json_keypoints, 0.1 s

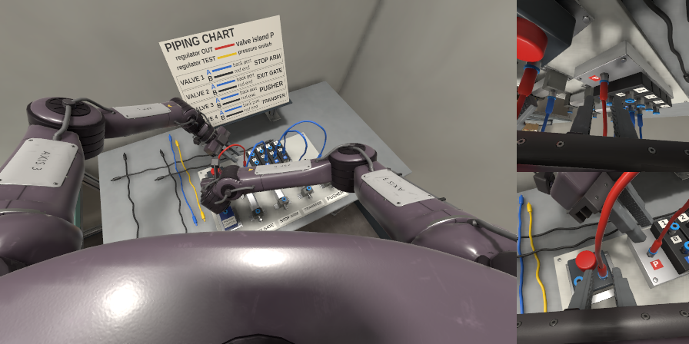R 439 143 931, 70 12 -70, 17 -99 0, 24. L 529 93 925, -25 -68 -69, 93 -36 1, 24. Base. Head 0 62. Camera 120 1 1565, 47 0 -88, 0 -100 0
{"right": {"points": [354.9, 128.5, 1015.5, 435.1, 164.5, 930.9, 442.6, 120.7, 931.0]}, "left": {"points": [559.7, 174.9, 1007.8, 550.0, 85.3, 925.5, 508.9, 101.0, 925.0]}, "base": [0.0, 0.0, 0.000], "head": [0.001, 1.081]}

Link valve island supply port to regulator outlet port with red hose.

{"right": {"points": [356.3, 129.7, 1014.7, 436.4, 166.2, 930.2, 444.0, 122.4, 930.1]}, "left": {"points": [560.5, 174.8, 1007.6, 552.1, 85.8, 924.4, 509.6, 101.8, 923.9]}, "base": [0.0, -0.1, 0.000], "head": [-0.001, 1.082]}
